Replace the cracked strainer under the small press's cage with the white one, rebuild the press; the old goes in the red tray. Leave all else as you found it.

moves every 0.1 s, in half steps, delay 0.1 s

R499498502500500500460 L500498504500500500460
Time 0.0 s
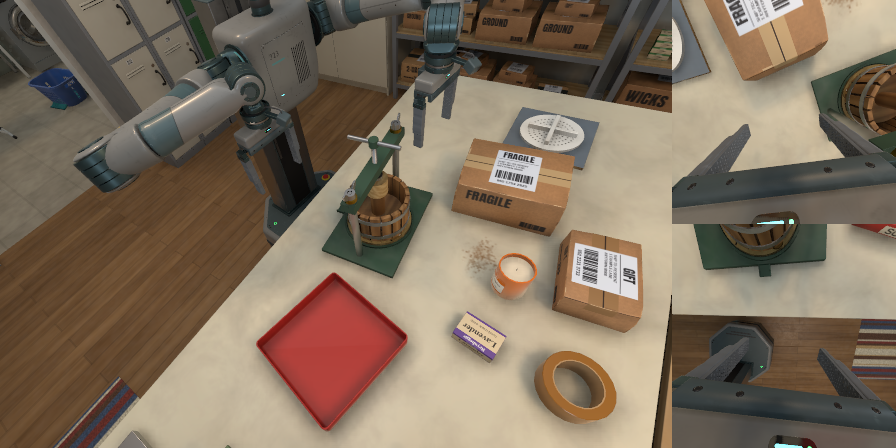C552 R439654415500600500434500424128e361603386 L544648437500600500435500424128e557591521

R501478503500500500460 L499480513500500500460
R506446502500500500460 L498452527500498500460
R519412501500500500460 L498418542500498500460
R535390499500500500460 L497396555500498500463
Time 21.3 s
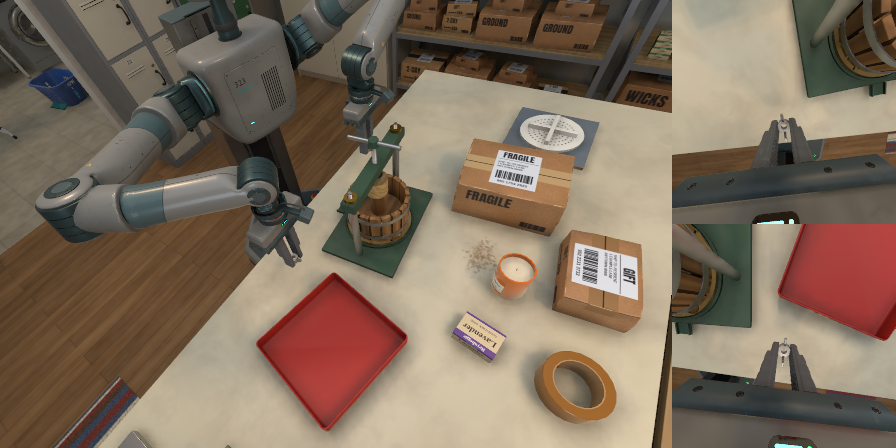C552 R450671357500600500448500415020e365601350 L498671451499600501449500414019e540559510

R498550504 L499550502
R498534504 L501534503
R498518504 L499518502
L499508502
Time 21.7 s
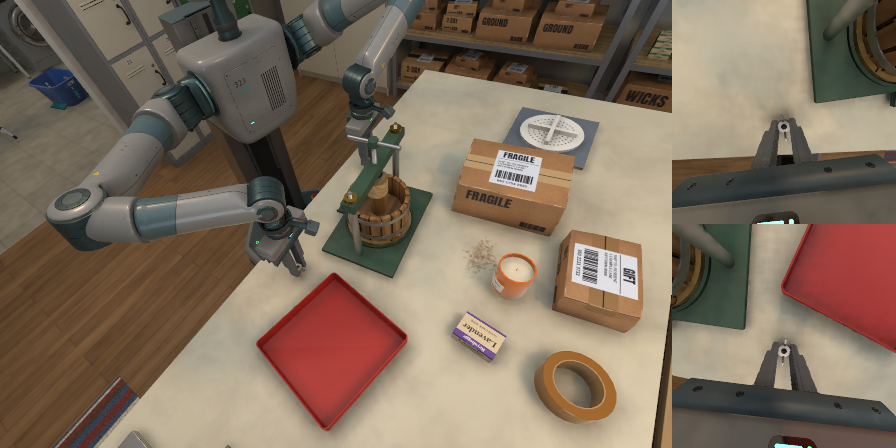C552 R449682357500600500452500412020e365606350 L498682451500600500452500412019e544568505

hold
hold
R501500503500500500520 L499500502500500500520
hold
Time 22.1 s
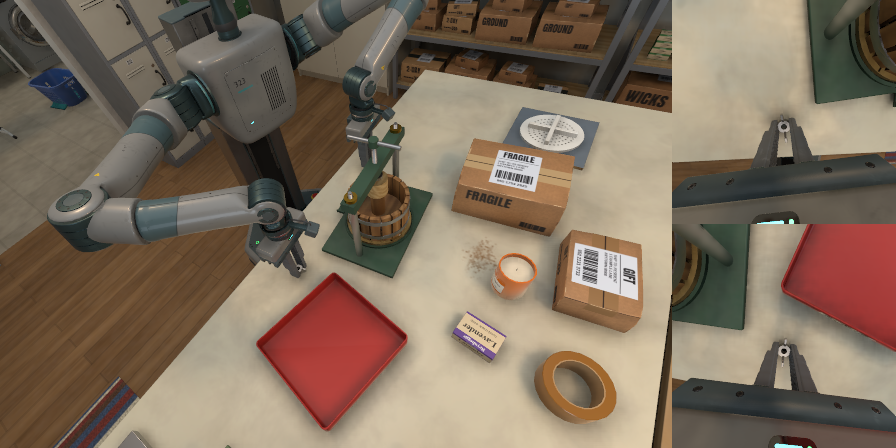C552 R449683357500600500452500412020e365607350 L498683451500600500452500412019e544569505

hold
hold
hold
hold
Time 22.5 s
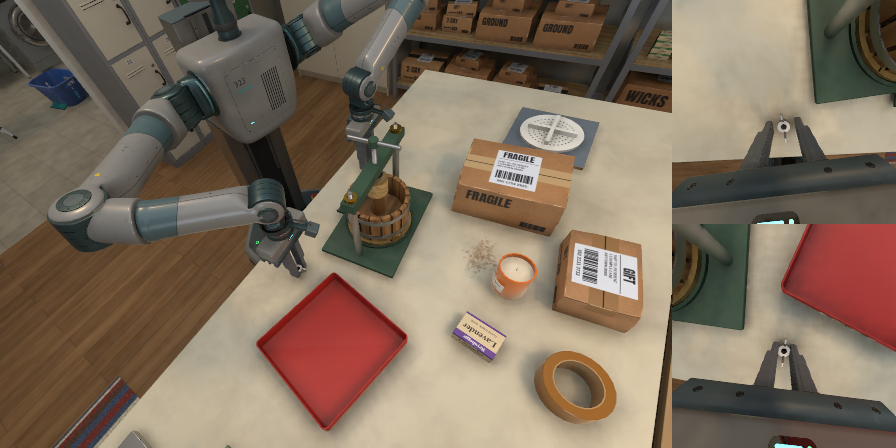C552 R449683357500600500452500412034e365607350 L498683450500600500452500412039e544569505

R499492502 L501494503
R499464502 L498466504
R501430503499498497517 L498434504500500500511
R508398508496498490500 L499402502
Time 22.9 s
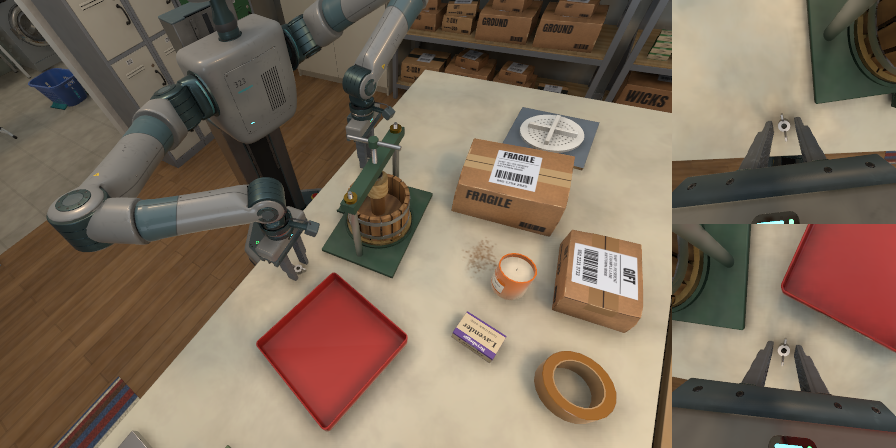C552 R449681357500600500452500412053e365606350 L498681450500600500452500412039e544568505

R518388518491496481500e477454508 L501384503
R540402538486494471500e482458508 L500374500
R562426560484492465500 L499370497
R579444580483492463500 L500372485e475452535
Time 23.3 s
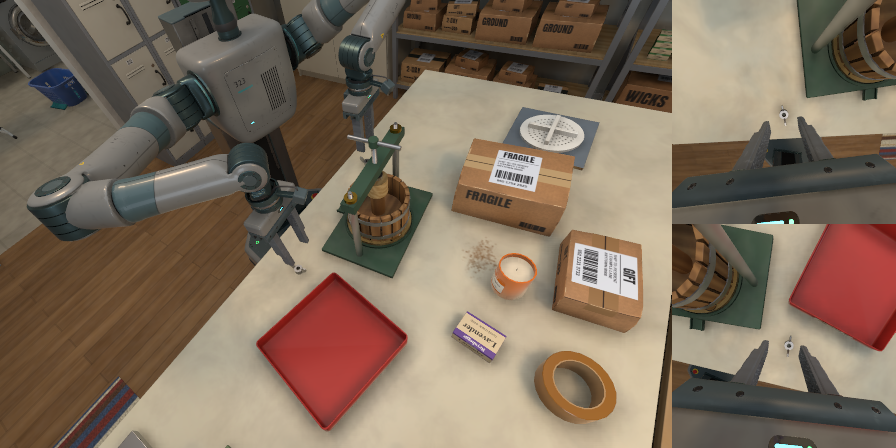C552 R454663361513599495455501411057e361599351 L498661450500600500452500412050e541559514

R588450590482492460500 L502376468e472458516
R592448596482492460500 L505386446e468464489
R592446598482490460500 L504396426e467472465
R591446600484490461500 L504406411e466480445
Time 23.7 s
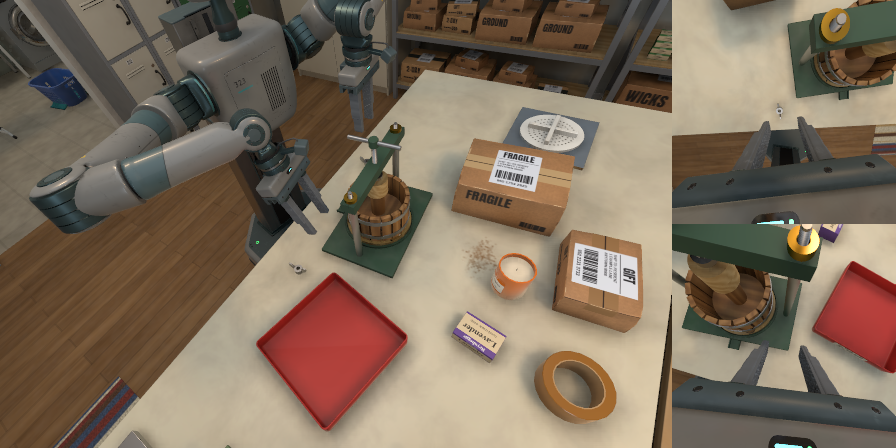C552 R469654376535592485459500409057e366595351 L499640444500600500452500412050e536551518

R590448597484490461500 L505414403e464486431
R581452587487492464500 L507418399e461490426
R567458575489494469500 L508420397e457492422
R543472548493496480500 L505420398e454496418
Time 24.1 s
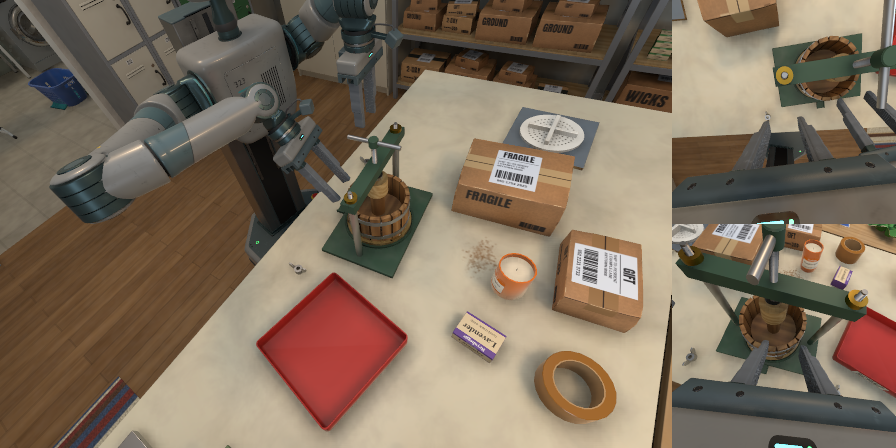C552 R484646391555581479464500407057e379591353 L500625427500600501452501412050e530548508

R520486525 L505420398e450498417
L505420398e445502413
L506420396498500499500e438508408
L506422396e431514400
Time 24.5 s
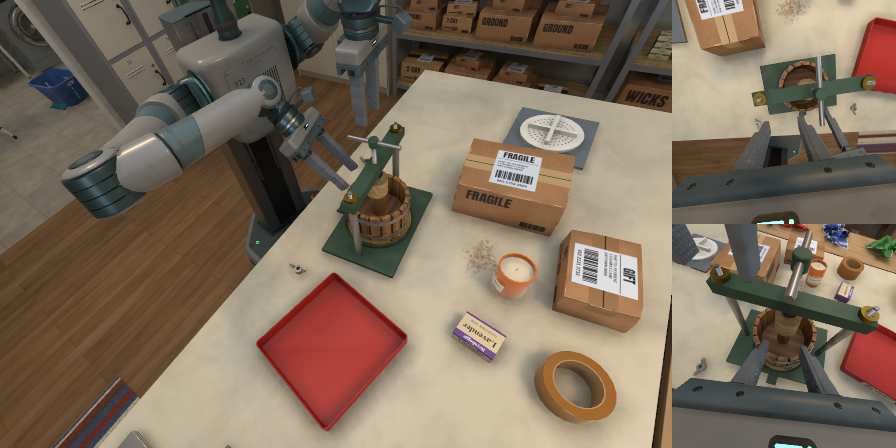C552 R488644396561576477465500406057e385589354 L501611409500600501452501412050e521547494

L507432399e426522396
L507472421e444530414
L504514443e470532440
L505530472
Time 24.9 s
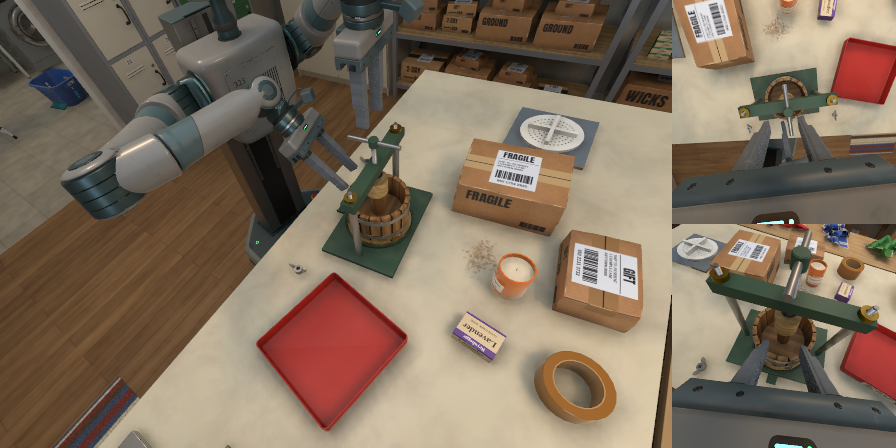C552 R487644395561576478465500406057e385590354 L502602392499600501452500412050e510550477

L504520491
hold
hold
hold
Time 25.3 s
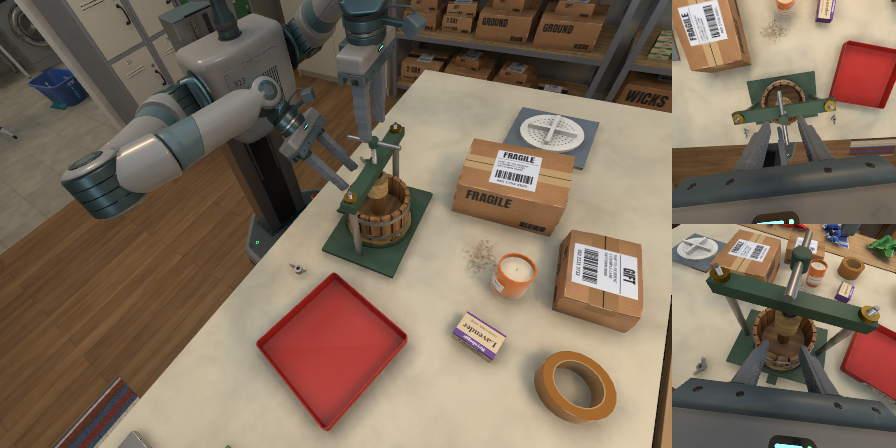C552 R488644396561576478465500406057e385589354 L503606390500600500452500412050e509552474

R499498502
hold
L502498505
R501496503 L501498507
hold
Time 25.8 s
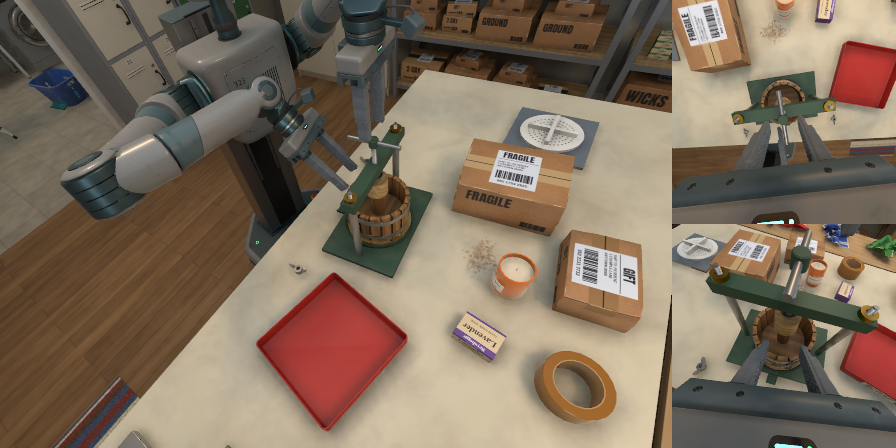C552 R487644395561576478465500406057e384590354 L503606390500600500452500412050e509552474

hold
hold
R516518498
R531538493
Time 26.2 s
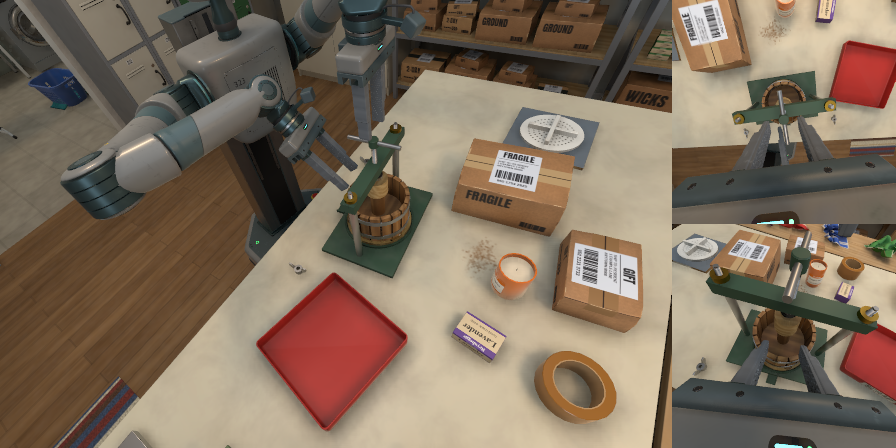C552 R488644395561576478465500406057e384589354 L503605390500600500452500412050e509552474

R548562487
R557570482 L501504503
R559572483 L500526504
R555570482 L500552504
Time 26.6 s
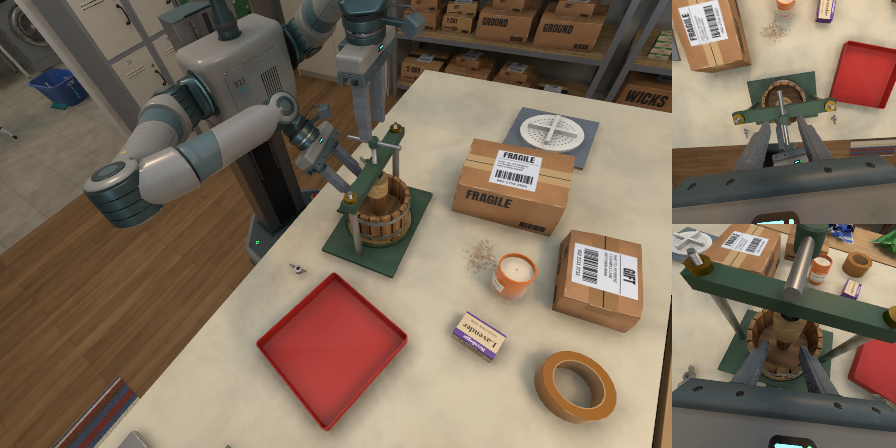C552 R496654393560577478465500406057e390596353 L503606390500600500452500412050e509552474

R547558485 L500566504
R538546487 L502566505
R526532494 L498552504e516518498
R519524497 L498536504
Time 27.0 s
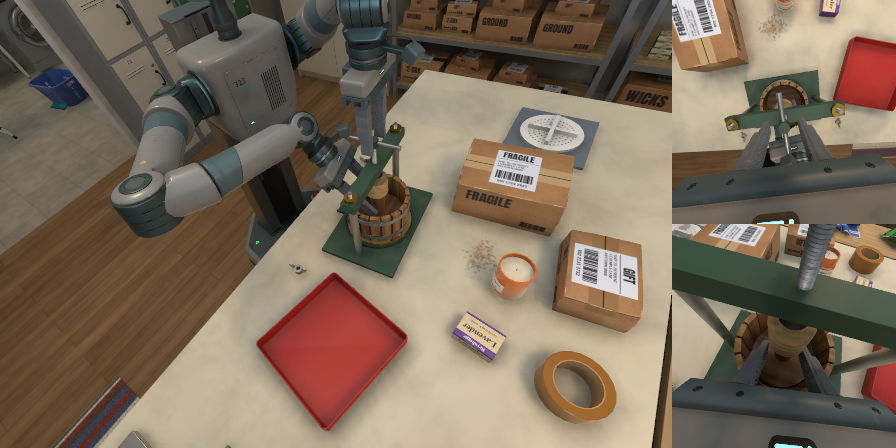C552 R504664390560577478465500406057e396604353 L503617390500600500452500412050e513555475

R512512498 L498518504
hold
hold
R498498504499500502460 L501498503500500500460
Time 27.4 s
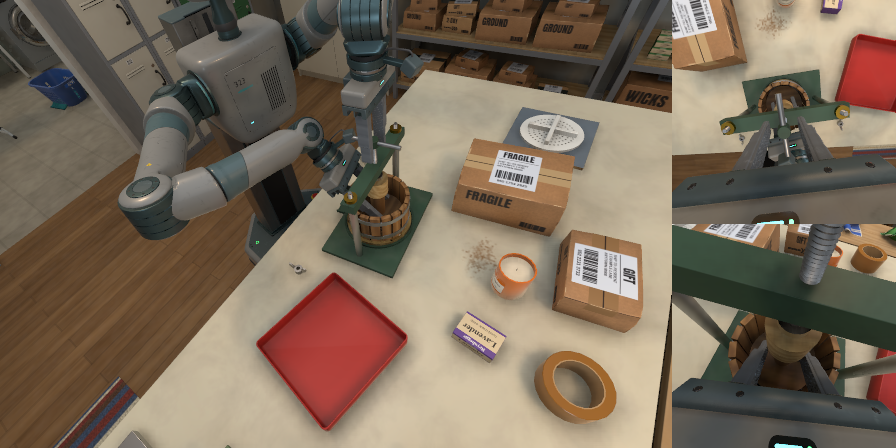C552 R506667389561576478465500406057e398606353 L503621390500600500452500412050e515556475

R498498504499500502460 L500498504500500500460
R498498504500500500461 L498498504500500500460
L498498504500500500490
L498498504500500500490
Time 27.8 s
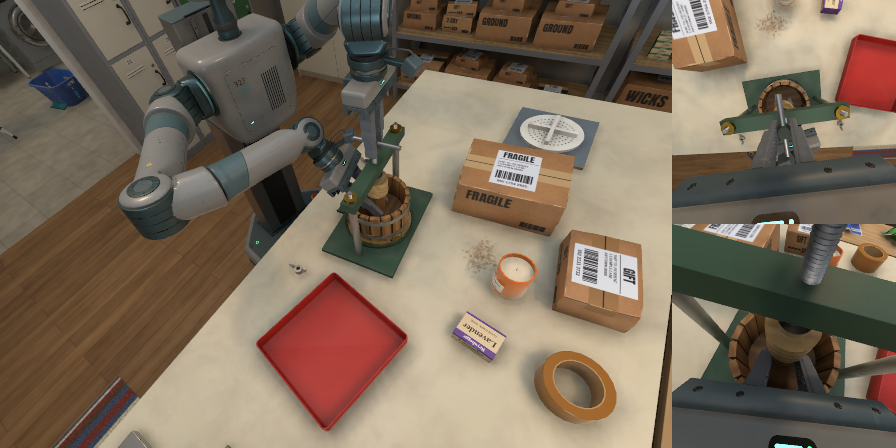C552 R506667389560577478465500406035e398606353 L503621390500600500452500412021e515556475

L498498504500500500490
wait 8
L498478504
L498456504
L498436504
L498426504
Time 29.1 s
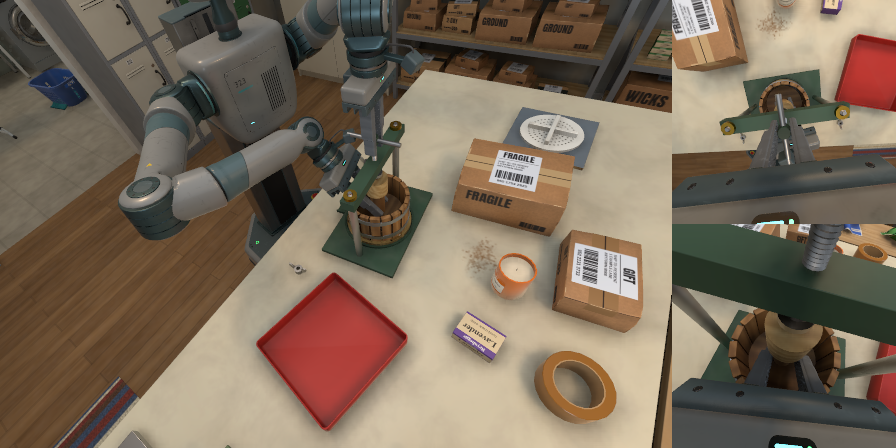C552 R506667389560577478465500406035e398606353 L503617390500600501452501412021e514556475

L498418504e471484497
L498414504e465484490
L498406504e460484488
L501404509498502499500e463482489
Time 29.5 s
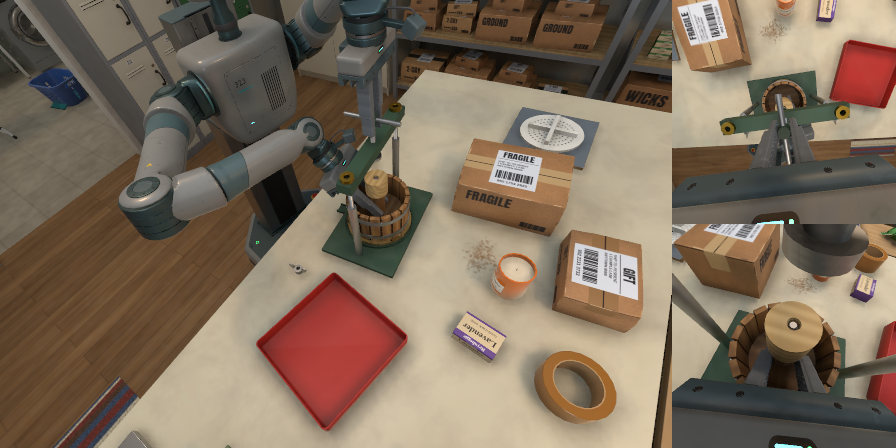C552 R506667389560577478465500406035e398606353 L503604390500600501452500412021e510552474

L511420537498504499500e492474520
L522444572498508499500e528470559
L534472602500508500500e560472592
L540492618499508502500e574478608
